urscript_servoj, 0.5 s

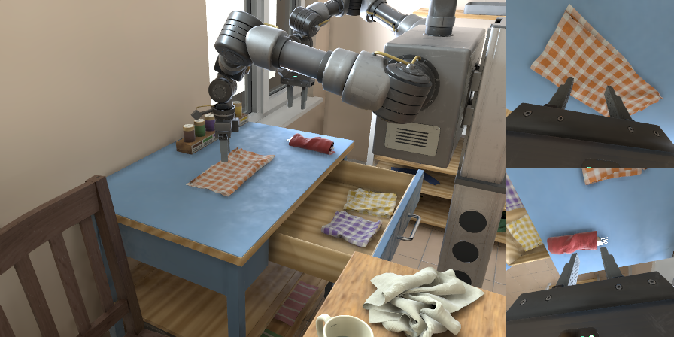R joints 115 26 -115 108 -70 17 79, 508 -202 923, 0 0 -100, 100 1 0, 40. L joints 106 7 -128 78 -58 23 10, 598 124 838, -1 0 -100, 47 -88 -1, 59. Torso joints 649. Base. Camera -115 1179 1385, 46 -78 -43, -87 -50 -1
servoj([2.0088, 0.4576, -2.0143, 1.8827, -1.2251, 0.2989, 1.3812]) # right
rq_move(162) # right
servoj([1.8485, 0.1135, -2.2285, 1.3568, -1.0132, 0.4006, 0.1793]) # left
rq_move(119) # left
set_torso([0.649])
set_base([0.000, 0.000, 0.0000])

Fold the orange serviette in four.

servoj([2.0064, 0.4555, -2.0143, 1.8800, -1.2263, 0.2995, 1.3886]) # right
servoj([1.8111, 0.0486, -2.2199, 1.3189, -1.0024, 0.3875, -0.1283]) # left
set_torso([0.650])
set_base([0.000, 0.000, -0.0005])
